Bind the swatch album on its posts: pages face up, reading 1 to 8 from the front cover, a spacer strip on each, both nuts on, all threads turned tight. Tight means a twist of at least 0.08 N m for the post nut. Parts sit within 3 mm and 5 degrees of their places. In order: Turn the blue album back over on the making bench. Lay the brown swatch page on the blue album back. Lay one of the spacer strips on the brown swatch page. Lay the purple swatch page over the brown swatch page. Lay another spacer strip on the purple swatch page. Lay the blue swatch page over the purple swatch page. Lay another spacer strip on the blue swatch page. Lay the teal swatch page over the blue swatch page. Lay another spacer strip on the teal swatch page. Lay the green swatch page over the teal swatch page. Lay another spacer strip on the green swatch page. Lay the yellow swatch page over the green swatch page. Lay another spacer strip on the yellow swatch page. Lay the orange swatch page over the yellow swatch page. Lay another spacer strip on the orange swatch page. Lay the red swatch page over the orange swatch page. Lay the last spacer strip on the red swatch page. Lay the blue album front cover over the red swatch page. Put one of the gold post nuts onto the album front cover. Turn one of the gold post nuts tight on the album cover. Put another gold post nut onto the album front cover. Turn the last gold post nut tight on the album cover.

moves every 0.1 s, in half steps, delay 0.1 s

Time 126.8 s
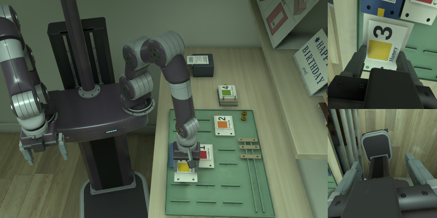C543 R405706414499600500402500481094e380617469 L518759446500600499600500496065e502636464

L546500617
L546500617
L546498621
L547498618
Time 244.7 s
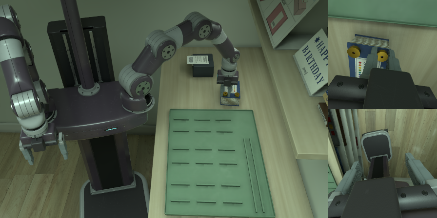C543 R404706414499600500402499481094e380618469 L568767555500600501403500523022e528659529

L499504498500520500500
L499500498
hold
hold
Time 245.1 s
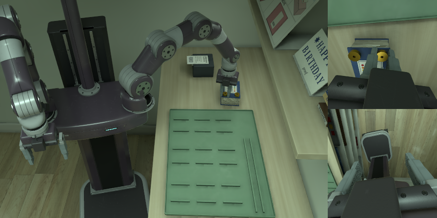C543 R405706414499600500402499481094e380618469 L568767555500600501405500531022e528659529

hold
L499506498500514500500
L499510498500526500500
L499510498500530500500
L499510498498530501500
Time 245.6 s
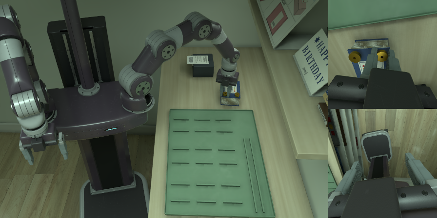C543 R404706414499600500402500481094e380618469 L568767555501600501408500539022e528659529

L497506499498520501500
L497504499
L496502498
hold
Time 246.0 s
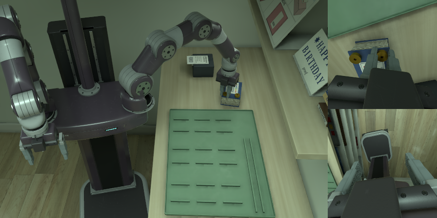C543 R405706414499600500402499481094e380618469 L568767555501600500414500551022e528659529

hold
L496502498500500500528
hold
hold
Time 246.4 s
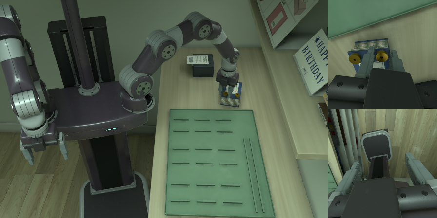C543 R405706414499600500402499481094e380618469 L568767555501600500414500551050e528659529

hold
L497496499
L497486499
L497470499500498500500
L496442498500488500500
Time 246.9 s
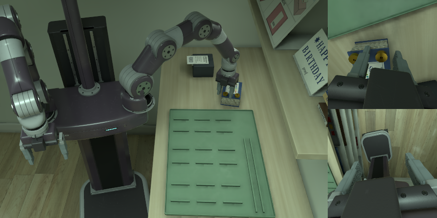C543 R405706414499600500402499481094e380618469 L568765555500600500414500551050e527657528

L495418496500474500500
L492406493500452500500
L486404492501430502500
L485406490499414503500
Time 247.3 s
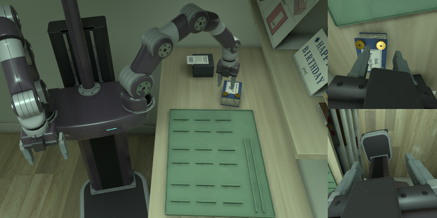C543 R405706414499600500402499481094e380618469 L567750555501600501406501533050e522647525

L485416490498408501500
L483444491500406500500
L482470489499404503500
L485488490499406503500
